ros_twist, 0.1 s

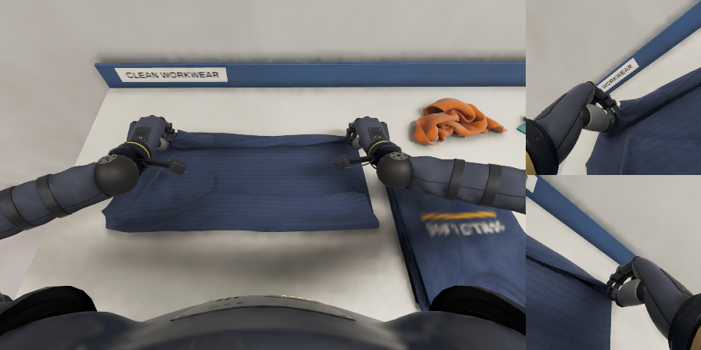R 546 -252 844, 45 0 -89, 89 0 45, 0, tips 16 45 122, 22 59 125, 5 57 125, -12 54 122, -27 56 109. L 512 244 884, 45 -1 -89, -89 1 -45, 0, tips 15 -45 122, 21 -58 126, 4 -58 124, -12 -53 121, -28 -55 109. Base. Head 0 60. Camera 117 0 1387, 50 0 -87, 0 -100 0

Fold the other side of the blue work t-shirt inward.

right_twist: {linear: {x: -0.024, y: 0.001, z: -0.012}, angular: {x: 0.00, y: -0.10, z: 0.00}}
right_gripper: {position: 0.000}
right_thumb: {thumb_x: 0.000, thumb_y: 0.000, thumb_z: 0.000}
right_index: {index_x: 0.000, index_y: 0.000, index_z: 0.000}
right_middle: {middle_x: 0.000, middle_y: 0.000, middle_z: 0.000}
right_ring: {ring_x: 0.000, ring_y: 0.000, ring_z: 0.000}
right_little: {little_x: 0.000, little_y: 0.000, little_z: 0.000}
left_twist: {linear: {x: -0.058, y: -0.002, z: -0.060}, angular: {x: 0.00, y: -0.16, z: 0.00}}
left_gripper: {position: 0.000}
left_thumb: {thumb_x: 0.000, thumb_y: 0.000, thumb_z: 0.000}
left_index: {index_x: 0.000, index_y: 0.000, index_z: 0.000}
left_middle: {middle_x: 0.000, middle_y: 0.000, middle_z: 0.000}
left_ring: {ring_x: 0.000, ring_y: 0.000, ring_z: 0.000}
left_little: {little_x: 0.000, little_y: 0.000, little_z: 0.000}
cmd_vel: {linear: {x: 0.000, y: 0.000}, angular: {z: 0.00}}
head: {pan: 0.00, tilt: 0.00}
